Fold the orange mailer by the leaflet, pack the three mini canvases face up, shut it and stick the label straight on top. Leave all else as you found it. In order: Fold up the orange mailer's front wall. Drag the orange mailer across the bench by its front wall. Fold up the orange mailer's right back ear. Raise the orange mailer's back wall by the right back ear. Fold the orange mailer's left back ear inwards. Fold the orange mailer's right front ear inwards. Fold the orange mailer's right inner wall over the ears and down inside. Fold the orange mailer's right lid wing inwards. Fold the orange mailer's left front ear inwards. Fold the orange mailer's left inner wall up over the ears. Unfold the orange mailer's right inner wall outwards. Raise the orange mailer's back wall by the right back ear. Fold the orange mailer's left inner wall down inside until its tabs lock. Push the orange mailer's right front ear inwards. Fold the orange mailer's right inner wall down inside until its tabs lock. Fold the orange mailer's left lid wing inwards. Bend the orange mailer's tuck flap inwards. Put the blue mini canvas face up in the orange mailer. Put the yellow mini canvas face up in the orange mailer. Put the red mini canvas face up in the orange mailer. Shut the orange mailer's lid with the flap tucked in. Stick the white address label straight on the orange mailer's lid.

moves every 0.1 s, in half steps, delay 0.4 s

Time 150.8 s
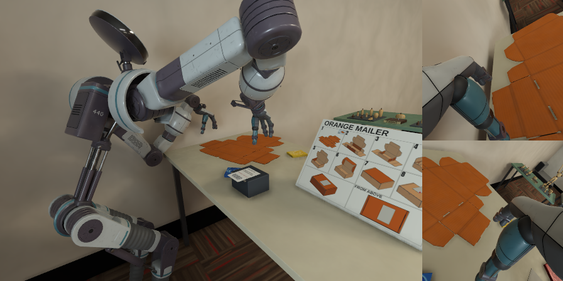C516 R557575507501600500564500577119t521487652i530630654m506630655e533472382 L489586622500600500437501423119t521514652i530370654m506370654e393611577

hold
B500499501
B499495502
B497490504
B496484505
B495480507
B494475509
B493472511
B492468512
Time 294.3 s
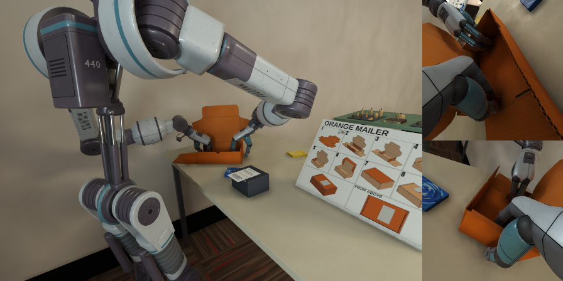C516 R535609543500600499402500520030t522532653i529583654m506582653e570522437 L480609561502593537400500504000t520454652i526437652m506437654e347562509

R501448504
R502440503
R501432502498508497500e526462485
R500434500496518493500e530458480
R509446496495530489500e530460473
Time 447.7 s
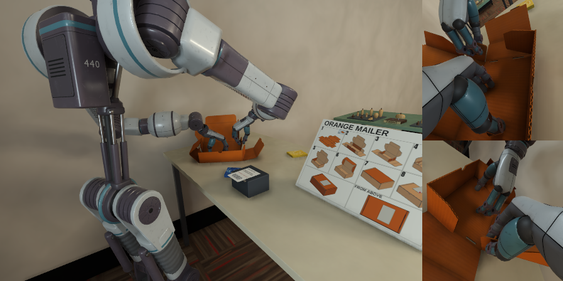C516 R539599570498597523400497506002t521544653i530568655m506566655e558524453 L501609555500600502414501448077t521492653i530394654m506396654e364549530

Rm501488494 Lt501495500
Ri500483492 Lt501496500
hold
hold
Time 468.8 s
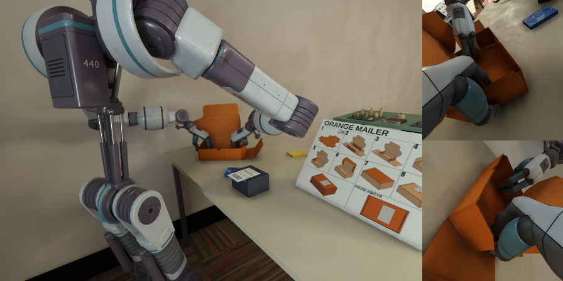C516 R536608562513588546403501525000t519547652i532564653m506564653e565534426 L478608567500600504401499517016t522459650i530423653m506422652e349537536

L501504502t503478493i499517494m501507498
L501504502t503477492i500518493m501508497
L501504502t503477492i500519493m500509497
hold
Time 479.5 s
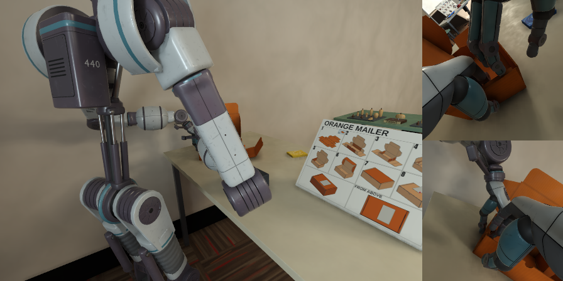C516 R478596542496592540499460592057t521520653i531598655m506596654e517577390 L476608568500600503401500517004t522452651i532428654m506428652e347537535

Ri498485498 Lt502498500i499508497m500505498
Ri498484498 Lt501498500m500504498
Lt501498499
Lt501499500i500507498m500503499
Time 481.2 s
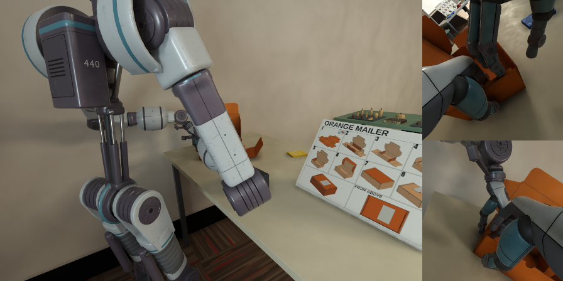C516 R478597542496592540499460592056t521520653i530597654m506596654e517577390 L477608567500600503401500517006t522454652i530428654m505428653e347537535

Ri498486499 Lt500498499i500503499m500501499
Lt500501500i500499500m500499500
Ri498487499
Lt500501500i500499500m500499500
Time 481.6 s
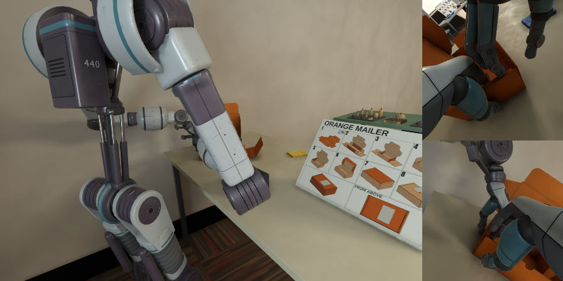C516 R478596543497592539499461592055t521520653i530594654m506596654e517577391 L477608567500600503401500517006t522454652i530429654m505428653e347537535

Lt500501500m500499500
Ri497488498 Lt500502500i500499500m500498500
Lt500506500i500494500m500495500
Ri497489498 Lt500510501i500490500m500491501
Lt500513501i500488500m500488501
Ri498489499 Lt500513501i500488500m500487501
Ri498489499 L502504503t499511500i500491500
Ri498490499
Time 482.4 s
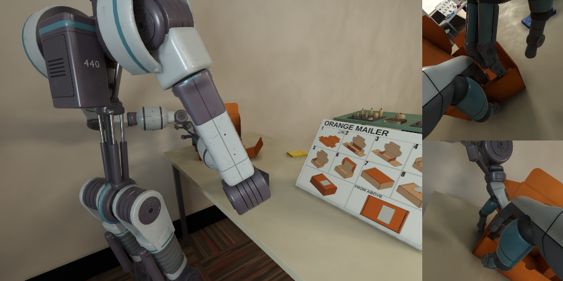C516 R478596543497592539499461592055t521520653i530594655m506596654e517577391 L477608567500600503401500517013t522458652i530425654m505425653e347537535

R513534501 Lm501498500
Lt500501500
R513524498487504499500 L501498502
R511520488486504500500 L497488499
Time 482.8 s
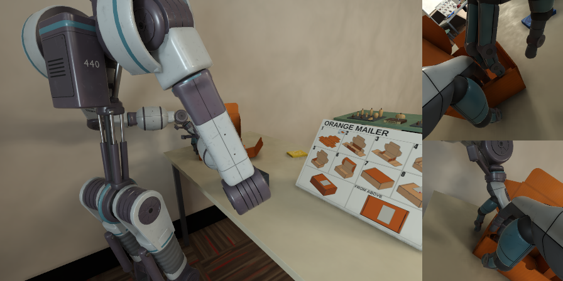C516 R478596543497592539498461592055t521520653i529595654m506596654e517577391 L477608567500600503401500517042t522473653i530410654m505410654e347537535

R512506478i499490499 L497474499
R515484469 L499464498
R529470467 L499456498
R542464473494502499500t500501500i501499500m500499500 L501454497
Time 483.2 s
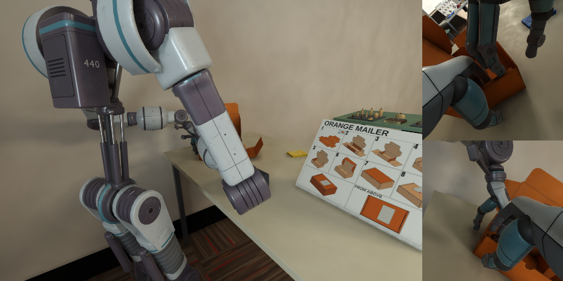C516 R478596543497592538499462592055t521520653i529595654m506596654e518577391 L476608567500600503401500517047t521476653i530408654m506408654e347537535

R552474478493504500500t500497500i502510501m500503500 L502456499
R560484482488508500500t500494500i502515501m500506500 L503460498
R561488484487508502500t500494500i501513501 L508462497498496501500
R559490485487508502500m500504500 L514464496498490501500
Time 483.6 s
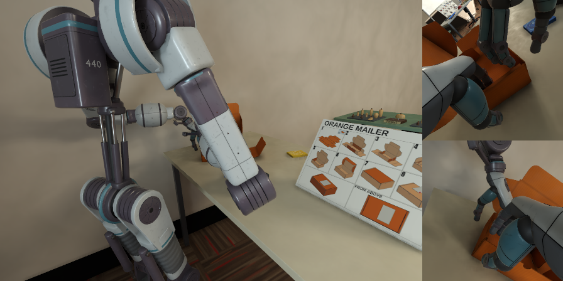C516 R482593537497594534500466594051t521520653i528586654m506596654e521576388 L476600567500600503401500517047t521476653i530408654m506408654e345534537

R559490485486508500500i500503500 L523470492498484501500
R562490486486508500500 L534480490500482500500
R563490487488508500500 L542490487500480500500
R563494487487510502500 L544500488500480500500t500501500
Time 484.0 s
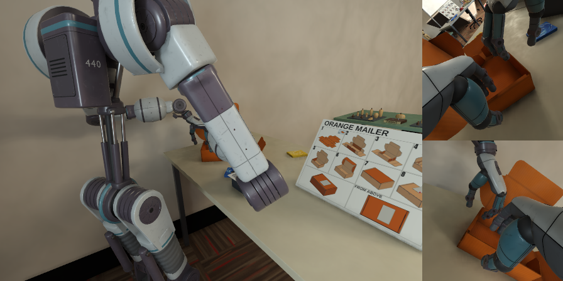C516 R494587533498596529504472596064t521516653i530599655m506601654e529572387 L477591567500600503401500516047t521476653i530408654m506408654e344531539

R563492490487510502500e535478506 L544506488500480500500t500504500i500496500m500496500
R562494493488508500500e536476508 L543514489500480500500t500508500i500492500m500492500
R564500496488508500500 L539522491500480500500t500510500i499490500m500490500
R562502500487508502500 L535530491500480500500t500510500i499490500m500490500
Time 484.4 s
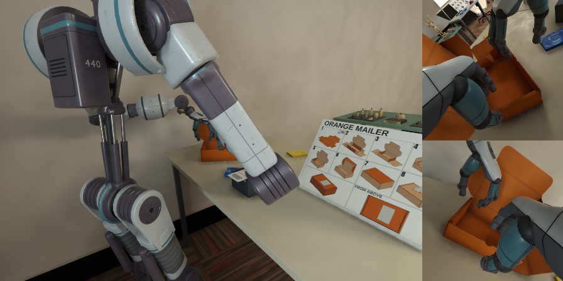C516 R507585530499598520510480598068t521514653i530602655m506602654e536568387 L483585566500600503400500503047t521476653i530408654m506408654e348532539

R563502502487508502500 L529534493502480499500
R564502503487510499500 L521542496502480499500i500497500
R564504503487510499500 L512548497502480499500
R563506504488508500500 L504548499500480500500
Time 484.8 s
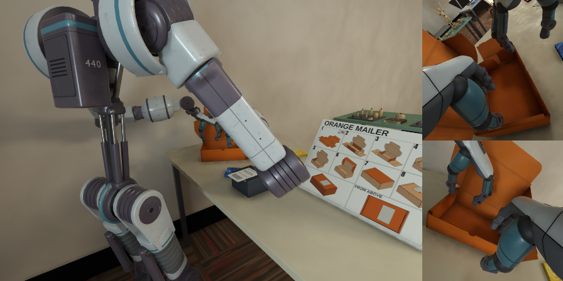C516 R520583528500599512516488598068t521514653i530602655m506602654e543563388 L492587563499600502401499489061t521483653i530401654m506401654e356537538

R561510505488508500500 L502548499500484500500
R559518509488508500500 L500550500502490499500
R546528513490508499500 L499546498e500512488
R528536513491508501500 L499540498
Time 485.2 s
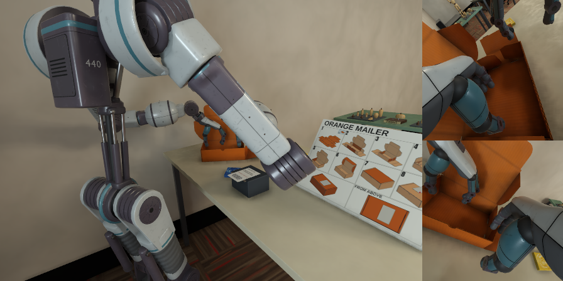C516 R534584528500600503523497597068t521514653i530602655m506602654e548560392 L497595563499600502403500474074t521489653i530395654m506395654e360543534

R512536511 L500530500500500500500
R507530510497502499500 L499526498
R503520505 L500514500
hold
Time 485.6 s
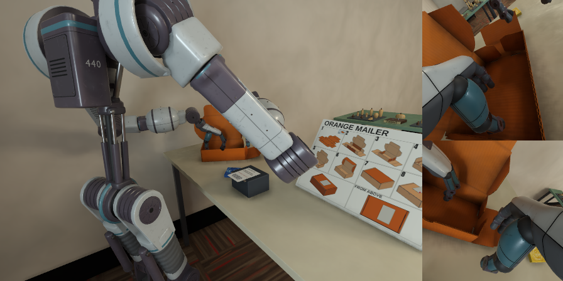C516 R545587530499600495528505596068t521514653i530602655m506602654e551557396 L498604563499600502406500467074t521489653i530395654m506395654e361547531

hold
hold
L499504498
L499508498
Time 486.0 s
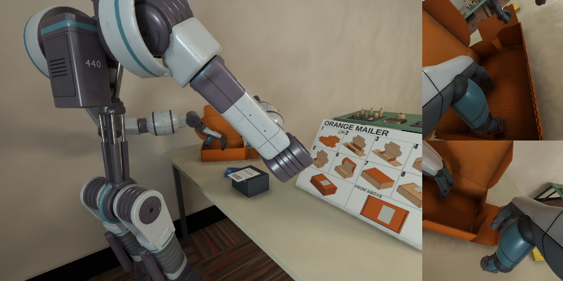C516 R547593532498600492530508595068t521514653i530602655m506602654e549558399 L498609563499600502406500467074t521489653i530395654m506395654e361548530

L500514500
L498520501i501499500
L497524499
hold
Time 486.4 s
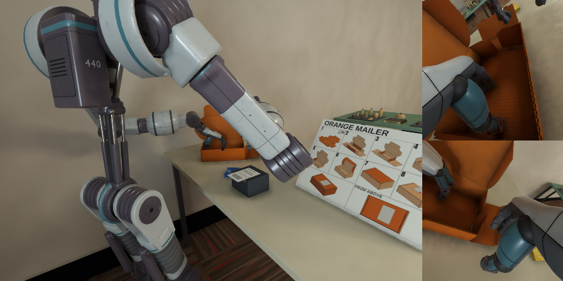C516 R547593532499600492530508595068t521514653i530602655m506602654e549558398 L498609563500600502406500467074t521489653i529395654m506395654e361548530

Li501498501
L497524499m499500501
hold
R505500504502498499500 L497526499t501499501i501497501
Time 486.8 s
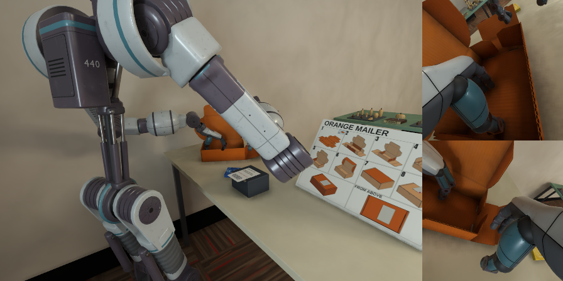C516 R547593531499600492530508595068t521514653i530602655m506602654e549558398 L498609563500600502406501467074t521490653i530396654m506395654e362548529

R514510510503494498500 L497530499
R522522515504492499500 L497534499
R524530518507490500500 L497536499i501496500m500499500
R520534516509490499500 L496538498i501495500
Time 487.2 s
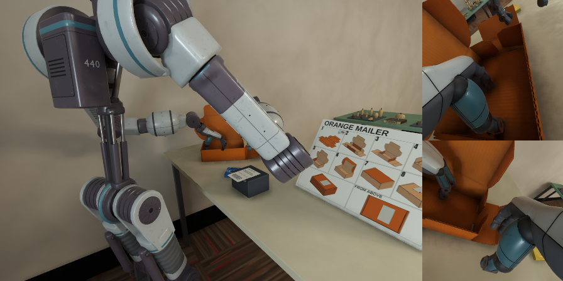C516 R547593531499600492530508595068t521514653i530602655m506602654e549558398 L498609563501600502406501467074t521490653i530396655m506395655e361549529

R511536510509490499500 Lt501498500
R504534509507488500500 Li501494500
R492524524504480499500 Lm500499500
R479514538502476499500 L497538499
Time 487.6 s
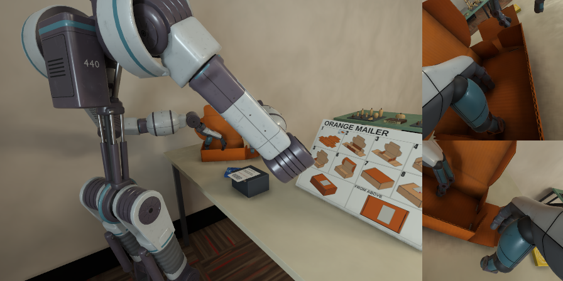C516 R550598533500600496524504597068t521514653i530602655m506602654e550558397 L498609563501600502406501467074t521490654i530397655m506395655e362549529

R468506538
R457508528 Li501494500
R452506517
R454504511t500502500i500498500m500498500 Li501493500
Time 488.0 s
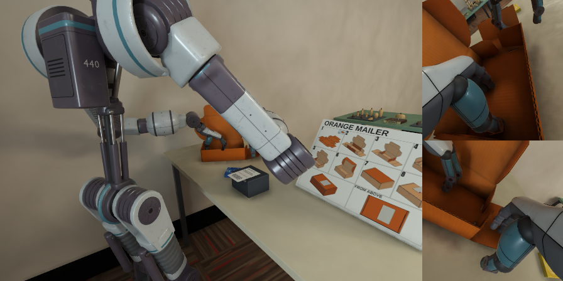C516 R550604536501600500513500599068t521514653i530602655m506602654e549558396 L498609563501600502406501467074t521490653i530396655m505394655e362549529

R468502506t500503500i500499500m500499500 Lt501498500
R483502504500498500500t500509500i500495500m500497500 Li501493499
R491500504t501519498i500489499m500494499 Lt501497500i501492499
R492500505t501519498i500488499m500493499
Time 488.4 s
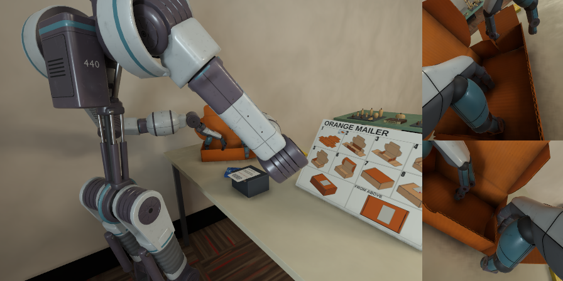C516 R540606540501600500509500600068t521514653i530602655m506602654e547560401 L498609563501600502406501467075t521490653i530396655m506394654e362549529

R490502507t502526494i500482497m500489498 L496538498i500495500
R490502507t501516497i500489498m500493499 L496540498m501499501
R488500508t502515497i500491499m500492500 Lt501496501i500497501
R488498510t504510498i500497500m500495500
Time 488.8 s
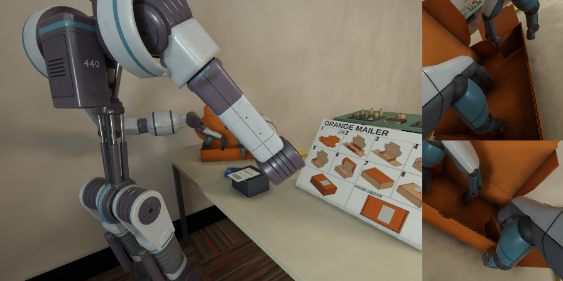C516 R536605541501600500508500600049t522527652i530594654m506597654e545561402 L498610563500600502406501467077t521491653i530393654m505395654e362549529

R488500510t504507499i500499500 Li500497501
R487500509i500502501 Lt502495501i500498501
R488502508t505504500i500503501m500500501
R490502507t504507499i500501501m500499501 Lt501497500i500499500
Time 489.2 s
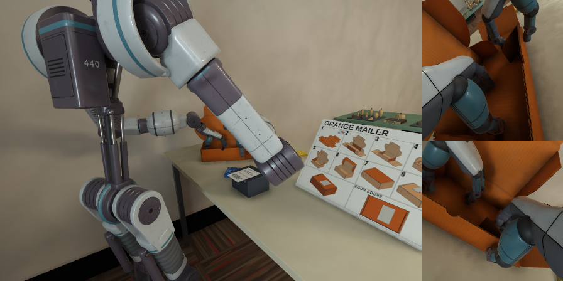C516 R534606540501600500508500600028t519536651i530581653m506587653e544562402 L498609563500600502406501467077t521491653i530393654m506395654e362549529

R492502505t504512497i500496499m500497500 Lt501495500i500503500m500502500
R491502504t504517496i500492498m500496499 Lt501490500i500506500m500503500
R491502504t504522493i500489497m500495498 Lt501487500i500508500m500504500
R491502504t505523492i500490497m500496498 Lt501488500i500506500m500503500
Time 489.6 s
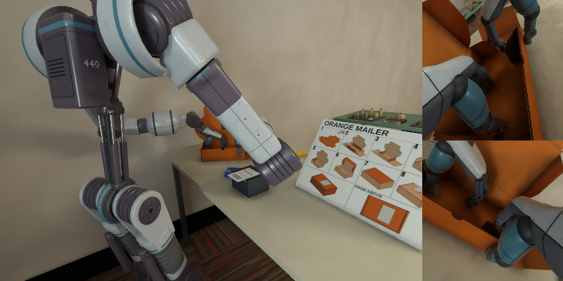C516 R532605540501600500508500600029t520535652i530583653m506585653e543563402 L498609563500600502406501467076t521490654i530393655m506394655e362549529

R490502507t507522492m500496499 Lt501490500m500502500
R491500508t508525492i500492498m500493499 Lt501491500i500505500
R492498510t507521493 Lt501493500i501504500m500499500
R493500512t507519494m500495500 Lt501494500i501503500
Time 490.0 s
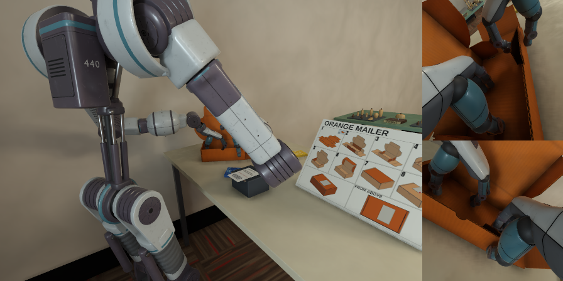C516 R530606539501600500508500600017t518541651i530575652m506581652e542563401 L498609563500600502406501467076t520491653i529394655m506396654e362549529

R494500513t507515496i500495500 L495542496t501495500m500498500
Rt506509498i500499501m500501502 L495544496t501496500i501502500
Rt506505499i500502501m500503501 Li502502501
Rt506502500i500505501m500504502 Lt501496501
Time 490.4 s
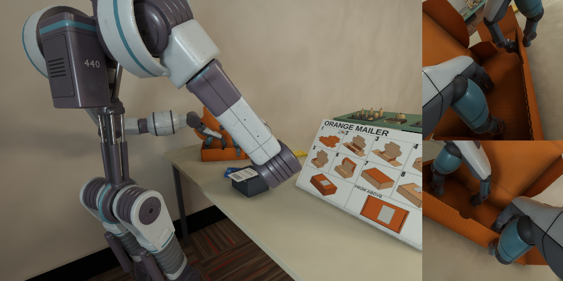C516 R529606539501600500508500600006t519547650i530571651m506574651e542563401 L498609563500600502406501466075t520491653i528394654m506398654e362549529

Rt506501500i500506501m500504501 Li502501501m500498501
Rt504500500i500505501m500503501 Lt501497501
Rt502499501i500503501m500503501
Rt501499501i500502501
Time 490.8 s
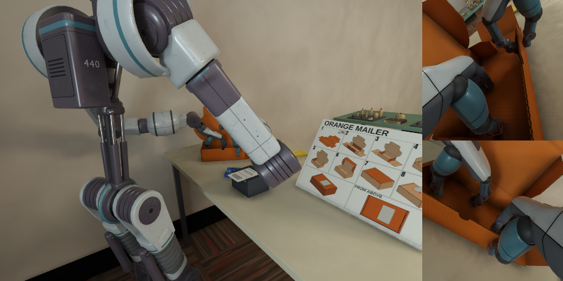C516 R529605540501600500508500600009t519544651i530572653m506574652e542563402 L498610563500600502406501466076t520492653i528394654m506397654e362549529

Rt500499500 L492544495
Ri500499500m500499500
hold
Ri500499500
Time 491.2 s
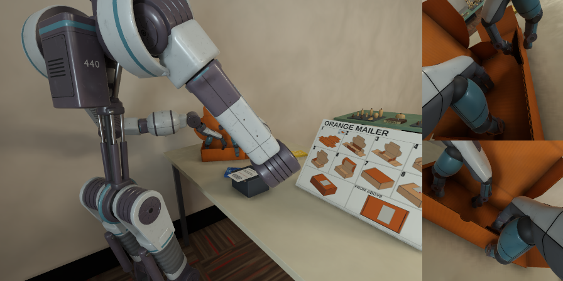C516 R528605540501600500508500600018t522541653i530578654m506578654e542563402 L498609563500600502406501466076t520491653i528395654m506396654e362549529

Rt499501500i500499500
hold
hold
Rt500496501i500504500m500505501
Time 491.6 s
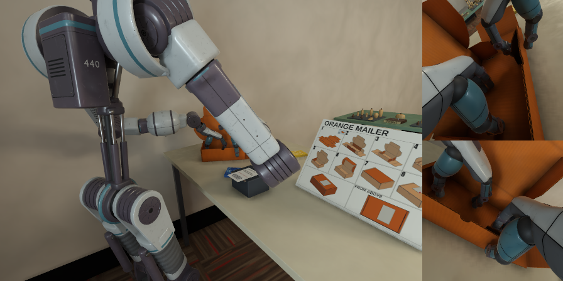C516 R528605540501600500508500600018t522540652i530579655m506578654e542564402 L498609563500600502406501466076t520491653i529394654m506396654e362549529

Rt500487501i500511500m500512501
Rt500483500i500515500m500515500
Rt500486500i500513500m500511500
hold
Ri500502500m500502500
Ri500499500
